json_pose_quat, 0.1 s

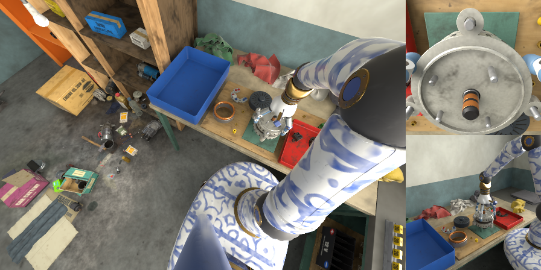R 420 76 128, 0 0 -100, 50 86 0, 120, tips 0 -70 148, 57 32 147, -58 34 147. Base. Camera -8 179 711, 35 19 -92, 48 -88 0
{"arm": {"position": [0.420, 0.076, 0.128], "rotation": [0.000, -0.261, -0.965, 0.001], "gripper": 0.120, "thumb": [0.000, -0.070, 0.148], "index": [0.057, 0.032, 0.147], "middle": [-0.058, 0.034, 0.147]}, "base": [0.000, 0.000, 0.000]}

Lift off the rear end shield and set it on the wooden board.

{"arm": {"position": [0.419, 0.075, 0.129], "gripper": 0.104, "thumb": [0.000, -0.048, 0.149], "index": [0.025, 0.014, 0.146], "middle": [-0.025, 0.015, 0.146]}}
